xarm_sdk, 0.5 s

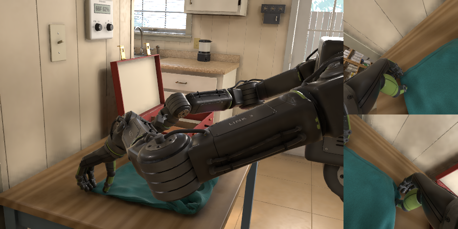R 585 -105 19, 3 0 -100, 100 1 3, 22, tips 15 28 124, 21 65 126, 4 66 125, -12 66 121, -28 68 109. L 603 124 17, 3 1 -100, -100 0 -3, 25, tips 15 -27 124, 21 -67 125, 4 -67 125, -13 -67 121, -28 -69 109. Base. Camera 123 806 461, 36 -89 -27, -92 -38 4
right.set_servo_cartesian([584.9, -105.3, 18.8, 178.0, 0.1, 90.3])
right.set_gripper_position(197)
right.move_thumb(14.9, 28.1, 124.3)
right.move_index(20.8, 65.0, 125.6)
right.move_middle(4.0, 65.6, 125.4)
right.move_ring(-12.4, 66.3, 121.3)
right.move_little(-27.9, 68.2, 109.1)
left.set_servo_cartesian([602.8, 123.8, 16.8, -178.2, 0.6, -89.8])
left.set_gripper_position(223)
left.move_thumb(14.8, -26.8, 124.4)
left.move_index(21.1, -66.7, 125.2)
left.move_middle(4.1, -67.2, 125.2)
left.move_ring(-12.6, -67.2, 121.4)
left.move_little(-27.5, -69.5, 109.4)
base.move(0.0, 0.0, 0.0)

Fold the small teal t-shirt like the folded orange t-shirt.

right.set_servo_cartesian([584.3, -105.6, 13.9, 178.0, 0.1, 90.3])
right.set_gripper_position(199)
right.move_thumb(15.0, 27.8, 124.4)
right.move_index(20.8, 65.2, 125.7)
right.move_ring(-12.4, 66.2, 121.3)
right.move_little(-27.8, 68.9, 109.1)
left.set_servo_cartesian([602.4, 123.0, 13.3, -178.2, 0.6, -89.8])
left.set_gripper_position(227)
left.move_thumb(15.7, -26.7, 124.4)
left.move_middle(4.0, -67.4, 125.2)
left.move_ring(-12.6, -67.1, 121.4)
left.move_little(-27.5, -69.3, 109.4)
base.move(-0.1, 0.0, 0.0)
